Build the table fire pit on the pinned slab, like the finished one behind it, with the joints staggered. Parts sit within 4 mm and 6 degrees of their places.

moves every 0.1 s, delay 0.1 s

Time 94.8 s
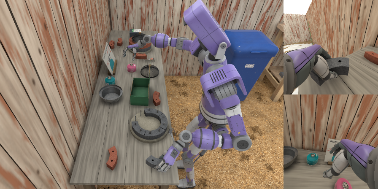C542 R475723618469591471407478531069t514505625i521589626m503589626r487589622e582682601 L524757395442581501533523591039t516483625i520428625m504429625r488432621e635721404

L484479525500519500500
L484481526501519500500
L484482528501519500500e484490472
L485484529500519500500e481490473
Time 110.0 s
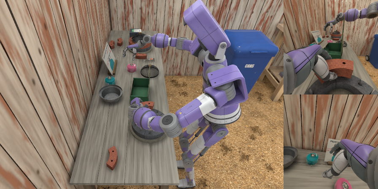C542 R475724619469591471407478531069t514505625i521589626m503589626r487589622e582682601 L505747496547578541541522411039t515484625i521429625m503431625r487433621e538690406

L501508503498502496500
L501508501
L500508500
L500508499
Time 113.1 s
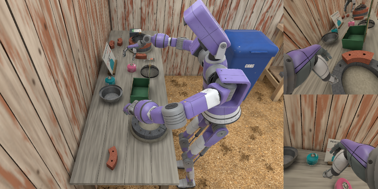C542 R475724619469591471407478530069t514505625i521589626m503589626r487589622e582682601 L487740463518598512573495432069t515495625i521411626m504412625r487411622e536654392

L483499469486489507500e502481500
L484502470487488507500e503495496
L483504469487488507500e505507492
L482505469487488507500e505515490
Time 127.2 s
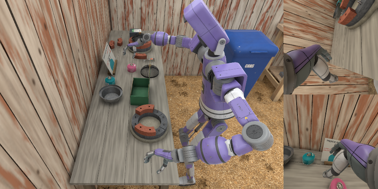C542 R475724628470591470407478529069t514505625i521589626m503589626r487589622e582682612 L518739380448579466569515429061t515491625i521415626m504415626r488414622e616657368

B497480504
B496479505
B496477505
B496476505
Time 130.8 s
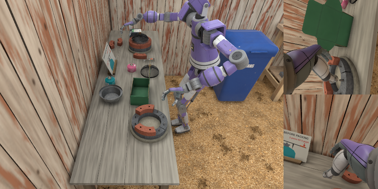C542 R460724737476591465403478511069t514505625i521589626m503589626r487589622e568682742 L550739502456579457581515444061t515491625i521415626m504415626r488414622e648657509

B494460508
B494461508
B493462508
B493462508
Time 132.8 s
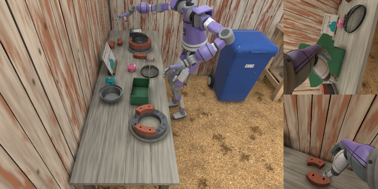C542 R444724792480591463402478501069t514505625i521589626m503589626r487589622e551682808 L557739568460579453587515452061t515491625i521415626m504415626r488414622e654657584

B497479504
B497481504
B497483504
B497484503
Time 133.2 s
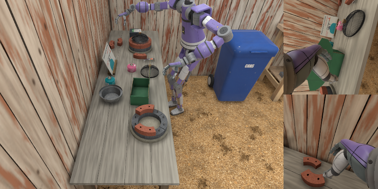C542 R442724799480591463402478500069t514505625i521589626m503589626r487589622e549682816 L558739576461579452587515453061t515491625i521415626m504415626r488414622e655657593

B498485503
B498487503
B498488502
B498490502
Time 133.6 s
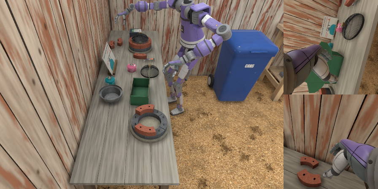C542 R440724804480591463402478499069t514505625i521589626m503589626r487589622e547682821 L558739582461579452588515454061t515491625i521415626m504415626r488414622e655657600

B498491502
B499493501
B499495501
B499496501
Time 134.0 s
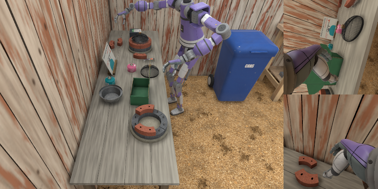C542 R439724806481591462402478499069t514505625i521589626m503589626r487589622e546682824 L558739584461579452588515454061t515491625i521415626m504415626r488414622e655657603

hold
hold
hold
R500500499
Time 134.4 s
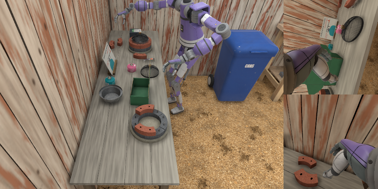C542 R439724806481591462402478498069t514505625i521589626m503589626r487589622e546682825 L558739585461579452588515455061t515491625i521415626m504415626r488414622e655657603

R500502497
R501506493
R502515484
R503524477
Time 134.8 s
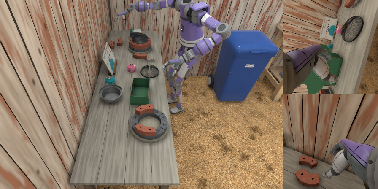C542 R440728801481591462402478498069t514505625i521589626m503589626r487589622e546683824 L558739585461579452588515455061t515491625i521415626m504415626r488414622e655657603

R503533473500499500500
R503539472
R503542474
R503542477500500501500
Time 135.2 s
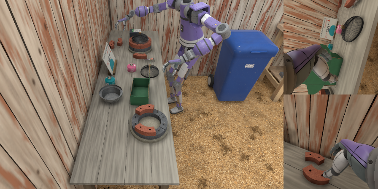C542 R441745790481591462402478498069t514505625i521589626m503589626r487589622e546691820 L558739585461579452588515455061t515491625i521415626m504415626r488414622e655657603

R502537483500499501500
R502530488
R500518494
R500511497
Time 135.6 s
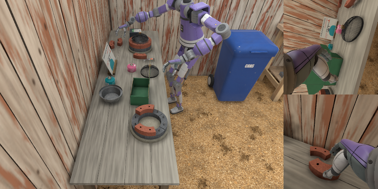C542 R442755786481590462403478497069t514505625i521589626m503589626r487589622e545698814 L558739585461579452588515455061t515491625i521415626m504415626r488414622e655657603

R500504499
hold
hold
R499507498t501504500i500496500m501495500r500495500
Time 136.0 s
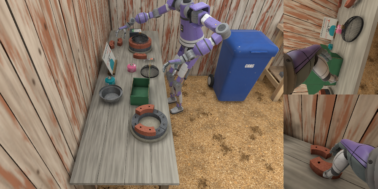C542 R442757785480590462403478497069t514505625i521589626m503589626r487589622e545699813 L558739585461579452588515455061t515491625i521415626m504415626r488414622e655657603

R498513495
R498519494i500496500m500495500r500495500
R498521495t500504500i500496500m500495500r500495500
R499522496i500496500m500495500r500495500
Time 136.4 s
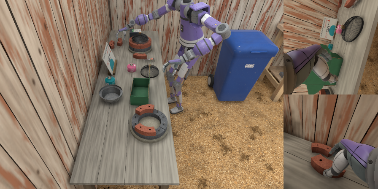C542 R441764783481590462403478497060t515509625i521584626m504583626r487583622e544703808 L558739585461579452588515455061t515491625i521415626m504415626r488414622e655657603

R499520498t500504500i500496500m500494500r500495500
R499515499t500504500i500495500m500494500r500495500
R500510499t500504500i500495500m500494500r500495500
R500505500t500504500i500495500m500494500r500495500
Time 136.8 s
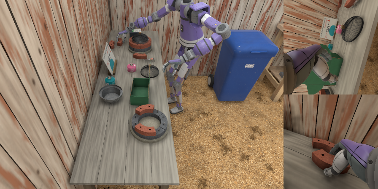C542 R441770782481590462403478497048t515514625i521578626m504576626r487577622e542706802 L558739585461579452588515455061t515491625i521415626m504415626r488414622e655657603

R500502501500501501500t500504500i500494500m500494500r501500500
Rt500504500i500494500m500499500r500501500
Rt500501500i500499500m500498499r500499500
Rt501515497i499492498m500494497
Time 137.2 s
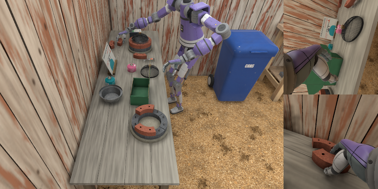C542 R441771782479590462403477497044t515515625i521575626m504574626r488577622e542706802 L558739585461579452588515455061t515491625i521415626m504415626r488414622e655657603

Rt502530492i499483495m500488496r500496499
Rt503541486i499476493m500485495r500494499
Rr500494499
Rt502540486i500475493m501485495
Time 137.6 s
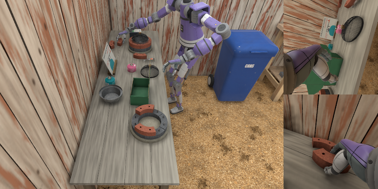C542 R441771783480590462403477497040t516518624i520574625m504573625r487575621e542706802 L558739585461579452588515455061t515491625i521415626m504415626r488414622e655657603

R500500500r501494499
hold
R500498500
R500494500
R500486499
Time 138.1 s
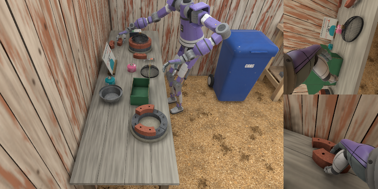C542 R441771783480590462403477497040t516518624i521574625m504572625r488575621e542706802 L558739585461579452588515455061t515491625i521415626m504415626r488414622e655657603

R500476499
R501466496500497500500e504482524
R503456493500495500500e503477526
R504449489499495500500e504475526
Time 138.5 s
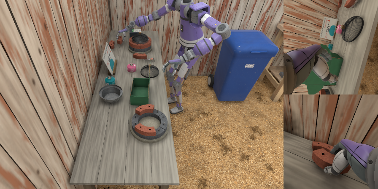C542 R441760781481590462403477495040t516517624i521573625m504572625r488574621e544700812 L558739585461579452588515455061t515491625i521415626m504415626r488414622e655657604

R506446484499495500500e503475523
R508448480500494500500e502477519
R508448477500494500500e500479515
R510451474499494500500e499482510
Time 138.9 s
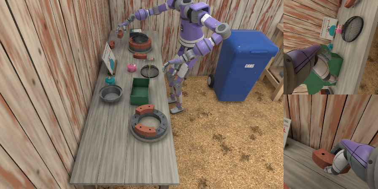C542 R444738774484590460404477487040t516517624i521573625m505572625r488574621e545690820 L558739585461579452588515455061t515491625i521415626m504415626r488414622e655657603

R511452470499494500500e498485507
R511455469500495500500e495488503
R513458466500495500500e493491500
R513457464499494501500e492492497
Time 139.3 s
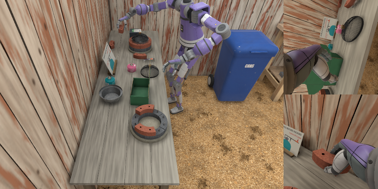C542 R449719761487590459405478480040t516517624i521573625m505572625r488574621e543684822 L558739585461579452588515455061t515491625i521415626m504415626r488414622e655658604

R514461463499494500500
R515463460500494500500t501541485i500477493m500486496r500495499
R515465460500495500500
R515466457500494500500
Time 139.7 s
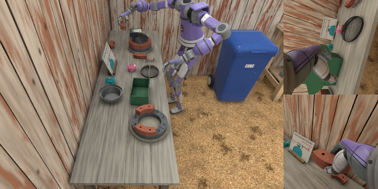C542 R456701742491590458407477471040t516517624i522573625m504572625r488574621e538683817 L558739585461579452588515455061t515491625i521415626m504415626r488414622e655657603

R516469457500494500500
R516469455499494500500
R516472456499495500500
R517473454499494500500
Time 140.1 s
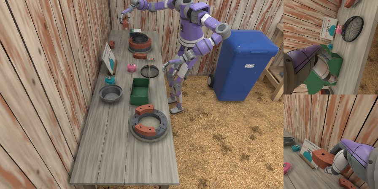C542 R462690726494590457409477464040t515517624i522573625m504572625r488575621e529684807 L558739585461579452588515455061t515491625i521415626m504415626r488414622e655657603

R518475454500494500500
R518476452500494500500
R517478453500495500500
R518480453500495500500
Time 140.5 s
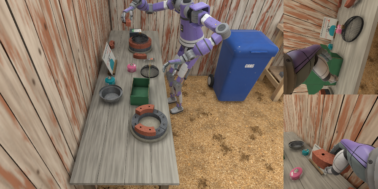C542 R470680705498590457413477457040t515517624i522573625m504572625r488575621e520682792 L558739584461579452588515455061t515491625i521415626m504415626r488414622e655657603

R518482452500495500500e484491464
R519484450499494500500e486490461
R519486450499494501500e489491460
R519489450500495501500e492491459
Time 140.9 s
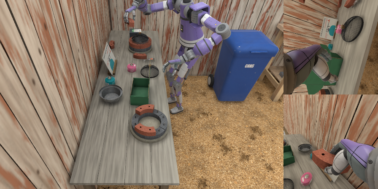C542 R478673684501590456416477450040t515517624i522573625m504572625r488575621e515678775 L558739585461579452588515455061t515491625i521415626m504415626r488414622e655657604

R518493452500495500500e495492460
R516495457499495500500
R513499466499495500500
R509500478
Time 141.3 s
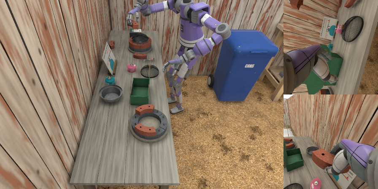C542 R487671663505590457421477443040t515517624i522573625m504572625r488575621e513676760 L558739584461579452588515455061t515491625i521415626m504415626r488414622e655657603

R505500489500499500500
R502499496
hold
Rt504542485i499478494m500487496
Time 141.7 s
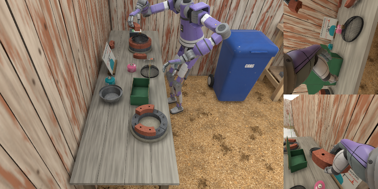C542 R488671660506590457422477442040t515517624i522573625m504572625r488575621e514675757 L558739585461579452588515455061t515491625i521415626m504415626r488414622e655657603

hold
hold
B500501500
B500503500
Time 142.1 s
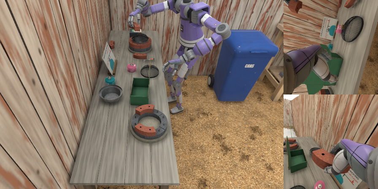C542 R488671660506590457422477442040t515517624i522573625m504572625r488575621e514675757 L558739585461579452588515455061t515491625i521415626m504415626r488414622e655657603

B501506500
B501509500
B501511500
B501513500
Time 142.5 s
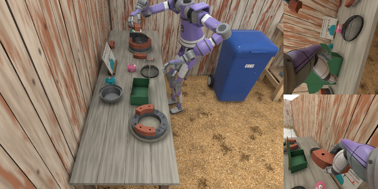C542 R489671656506590457422477442040t515517624i522573625m504572625r488575621e515675754 L559739581461579452588515455061t515491625i521415626m504415626r488414622e656657600

B501515500
B501518501
B502520501
B502523500
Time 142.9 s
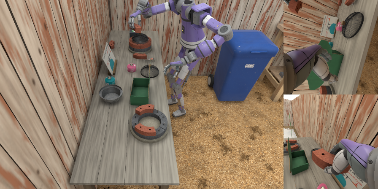C542 R490671650506590457422477442040t515517624i522573625m504572625r488575621e516675746 L561739575461579452588515455061t515491625i521415626m504415626r488414622e658657593

B502525500
B502526500
B503528501
B503530501
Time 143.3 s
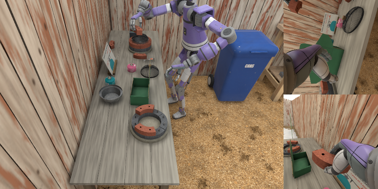C542 R494671638506590457422477442040t515517624i522573625m504572625r488575621e519675735 L564739563461579452588515455061t515491625i521415626m504415626r488414622e660657582

R500499499 B503532500
B503533500
B503535500
B503536501
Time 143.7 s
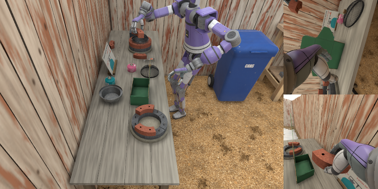C542 R497671624506590457422477442040t515517624i522573625m504572625r488575621e522675721 L567739549461579452588515455061t515491625i521415626m504415626r488414622e664657568

B503537501
B504538501
B504539500
B503539500
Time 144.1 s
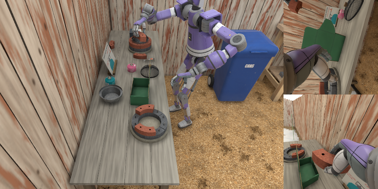C542 R501671607506590457422477442040t515517624i522573625m504572625r488575621e526675705 L572739533462579452588515455061t515491625i521415626m504415626r488414622e668657552

B503540501
B504541501
B504541501
B503540500
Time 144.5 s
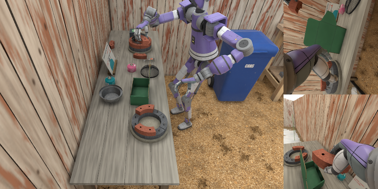C542 R505671592506590457422477442040t515517624i522573625m504572625r488575621e531675688 L576739518462579452588515455061t515491625i521415626m504415626r488414622e673657535

B503540500
B504541500
B504540501
B504540501
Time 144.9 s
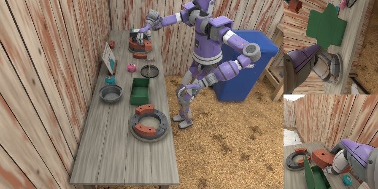C542 R510671575506590457422477442040t515517624i522573625m504572625r488575621e535675671 L580739501462579452588515455061t515491625i521415626m504415626r488414622e677657519

B503539501
B503538500
B503537500
B503536501
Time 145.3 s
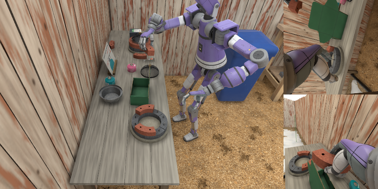C542 R514671559506590457422477441040t515517624i522573625m504572625r488575621e539675655 L585739485462579452588515455061t515491625i521415626m504415626r488414622e682657503

B503535501
B503534500
B503531500
B503529501
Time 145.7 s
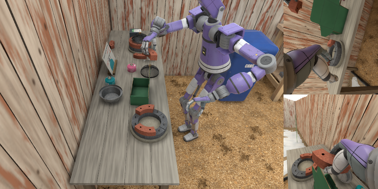C542 R518671544506590457422477441040t515517624i522573625m504572625r488575621e543675640 L589739470462579452588515456061t515491625i521415626m504415626r488414622e686657488

B503528501
B503527500
B502525500
B502523500
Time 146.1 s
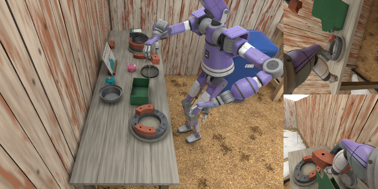C542 R521671532506590457422477441040t515517624i522573625m504572625r488575621e546675629 L592739458462579451588515456061t515491625i521415626m504415626r488414622e689657477

B502520500
B501518500
B501516501
B501514501
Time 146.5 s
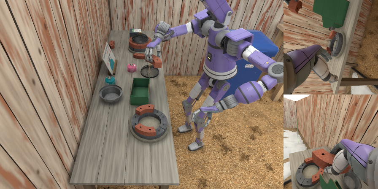C542 R523671524506590457422477441040t515517624i522573625m504572625r488575621e548676621 L594739450462579451588515456061t515491625i521415626m504415626r488414622e691657470

B501512500
B501509500
B501507500
hold
